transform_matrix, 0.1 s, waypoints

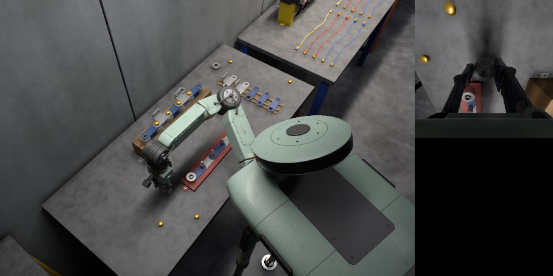R 484 267 82, 1 0 -100, 96 29 1, 42. Base. Camera -113 471 1259, 47 -33 -81, -58 -82 0
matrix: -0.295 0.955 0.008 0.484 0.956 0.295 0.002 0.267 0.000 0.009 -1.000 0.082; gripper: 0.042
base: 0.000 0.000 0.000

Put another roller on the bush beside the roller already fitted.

matrix: -0.301 0.954 -0.001 0.487 0.954 0.301 -0.005 0.189 -0.005 -0.002 -1.000 0.097; gripper: 0.033
